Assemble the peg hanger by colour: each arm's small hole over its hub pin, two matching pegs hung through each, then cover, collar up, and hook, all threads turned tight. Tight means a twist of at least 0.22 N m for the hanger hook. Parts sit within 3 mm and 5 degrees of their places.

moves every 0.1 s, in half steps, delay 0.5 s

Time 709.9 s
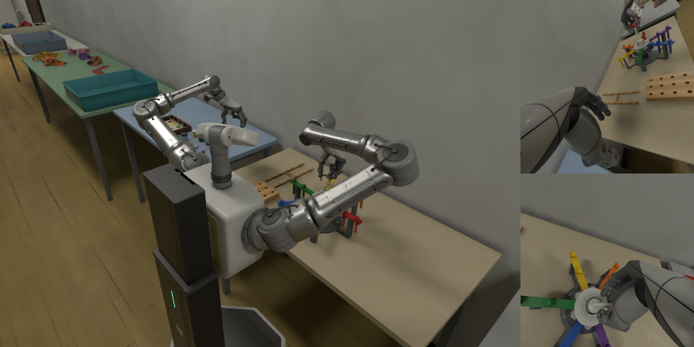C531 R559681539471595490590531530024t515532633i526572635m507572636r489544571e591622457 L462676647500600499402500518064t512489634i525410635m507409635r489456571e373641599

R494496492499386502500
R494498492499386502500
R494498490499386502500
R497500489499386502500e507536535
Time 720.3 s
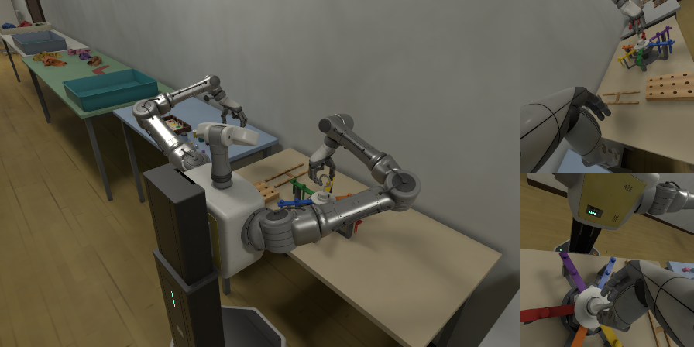C531 R558686537531595499405531501025t515530634i526572635m507571635r489544571e600650464 L462676647500600499402500518064t512489634i525410635m507409635r489456571e373641599

R499500502502556501500t501503500
R502498501500546500500t501505500
R501498498501536498500t501506499m498498500
R501500498502526499500t501507499
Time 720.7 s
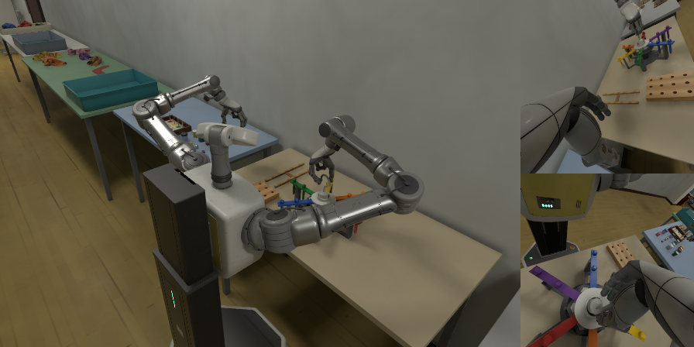C531 R558686537527595485415531544028t515528634i526572635m508573635r489544571e601649460 L462676647500600499402500518064t512489634i525410635m507409635r489456571e373641599

R501500498502516499500m497497500
Rt502508498
Rt502509498m497497499
Rt502510498
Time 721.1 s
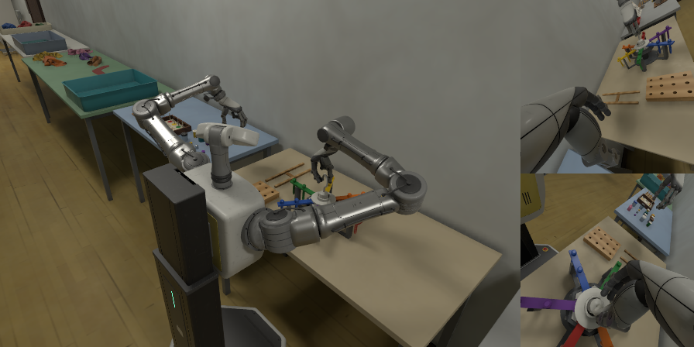C531 R558686537519595475438531572030t514526635i526572635m508573635r489544571e601647456 L462676647500600499402500518064t512489634i525410635m507409635r489456571e373641599

R501498496501502498500t502509498i500502500m497498499
R501498496501486498500t501505498i500505500m497502499
R499500496501466498500t500500498i500509500m496507499
R500498494501446498500t499495498i500510500m496511499
R500494494500432500500t498488499i500511500m497516500e498508524
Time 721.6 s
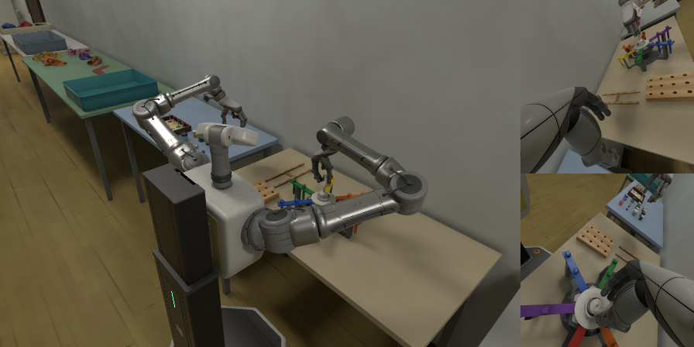C531 R557686538518595475444531577030t514526635i526572635m508573636r489544571e601646454 L462676647500600499402500518064t512489634i525410635m507409635r489456571e373641599

R498484491500428500500t497485501i500511500m502513501
R500472492500434500500t497485501i500511500m504510501
R500464494500456500500t498487501i500510500m503508501
R501456496500478500500i500507500
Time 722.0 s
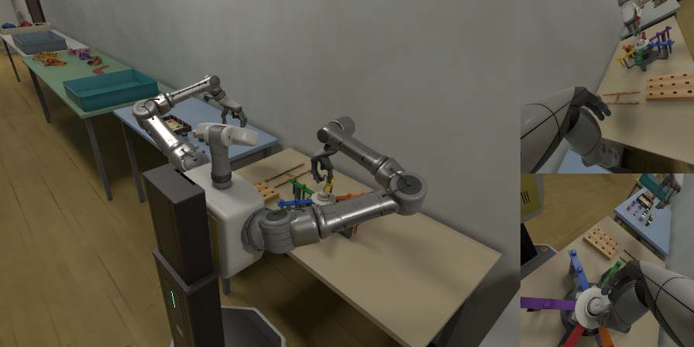C531 R558686537521595478434531568032t515528634i526577635m505575635r489544571e601647455 L462676647500600499402500518064t512489634i525410635m507409635r489456571e373641599

R504442493500486500500t499495500
R512434485499490502500
R536450466500508508500
R560474448503530513500
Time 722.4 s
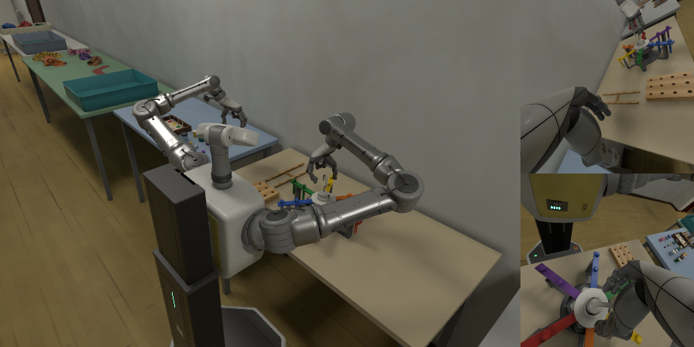C531 R558683537530595492409531526064t512512634i526591635m505593635r489544571e600648461 L462676647500600499402500518064t512489634i525410635m507409635r489456571e373641599

R575488435504544516500e514508394
R581488430506550518500e508508384
R579486430508552517500e500512382
R579488430510552515500e492512384
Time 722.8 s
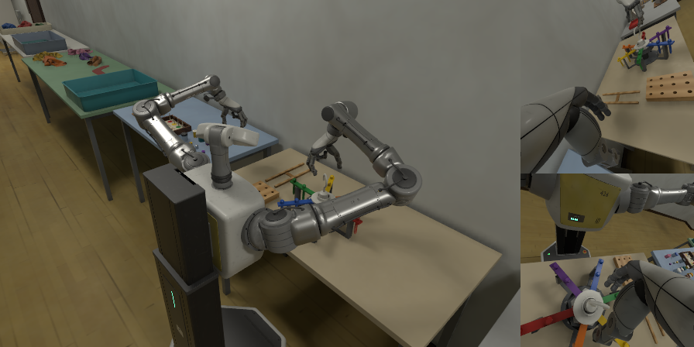C531 R559671536530595496406530514078t511503634i526598636m506598636r489544571e599644462 L462676647500600499402500518064t512489634i525410635m507409635r489456571e373641599

R579490430511550513500e482508388
R574490433511546513500e477506399
R555490448510534509500e478502426
R536494466505522503500
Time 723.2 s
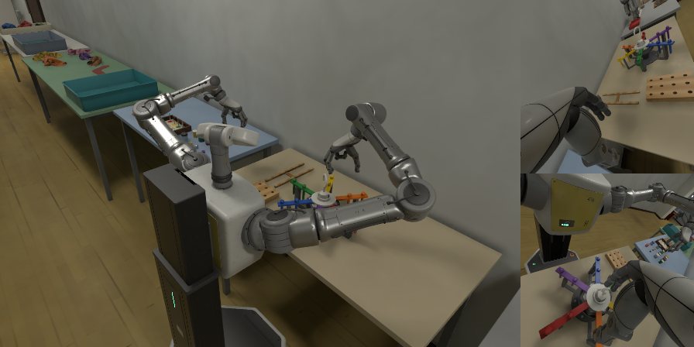C531 R574667523516598492411518542079t511503634i526598636m506598636r489544571e602645440 L462676647500600499402500518064t512489634i525410635m507409635r489456571e373641599

R517498484501512502500
hold
hold
hold
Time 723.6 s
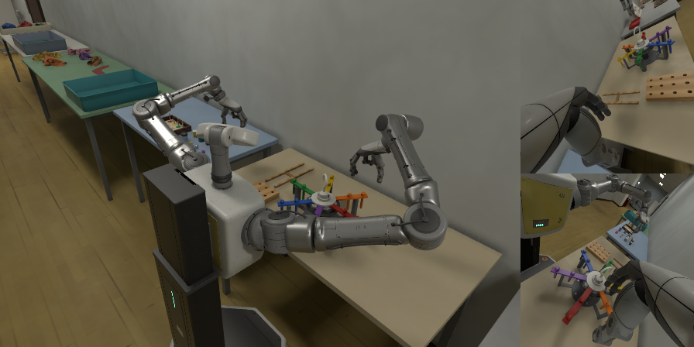C531 R591665509502600497432504573079t511503634i526598636m506598636r489544571e598647415 L462676647500600499402500518064t512489634i525410635m507409635r489456571e373641599

hold
hold
hold
hold
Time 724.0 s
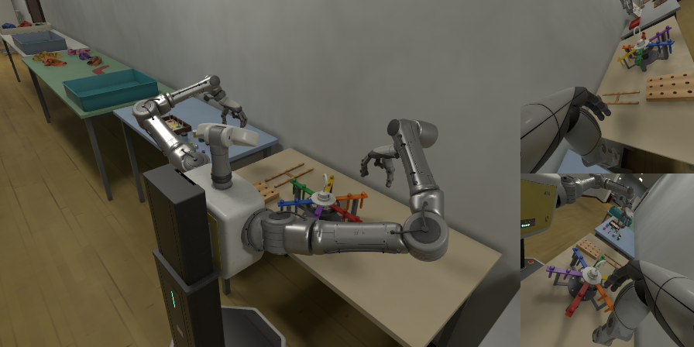C531 R596664505499600500440500580079t511503634i526598636m506598636r489544571e596647408 L462676647500600499402500518064t512489634i525410635m507409635r489456571e373641599

hold
hold
hold
hold
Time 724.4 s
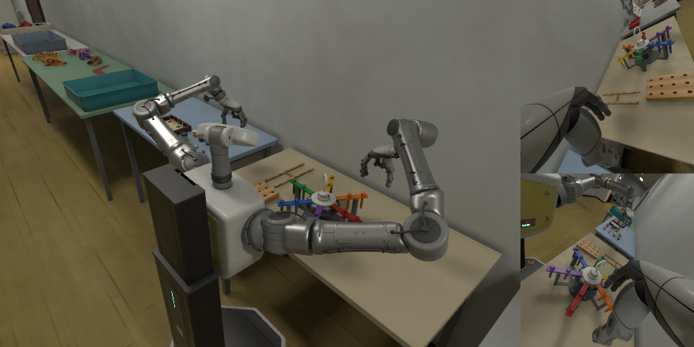C531 R596664505500600500440500580079t511503634i526598636m506598636r489544571e596647409 L462676647500600499402500518064t512489634i525410635m507409635r489456571e373641599

hold
hold
hold
hold
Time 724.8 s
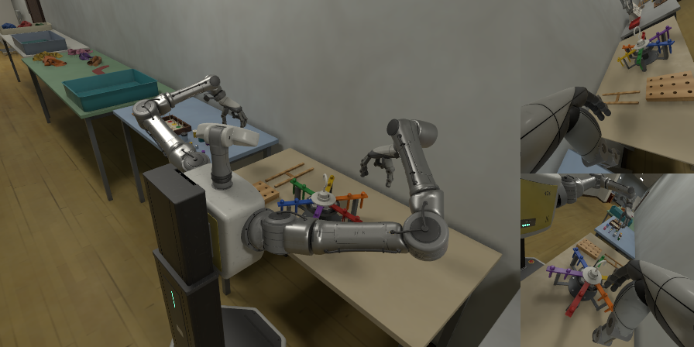C531 R596664505500600500440500580079t511503634i526598636m506598636r489544571e596647409 L462676647500600499402500518064t512489634i525410635m507409635r489456571e373641599

done
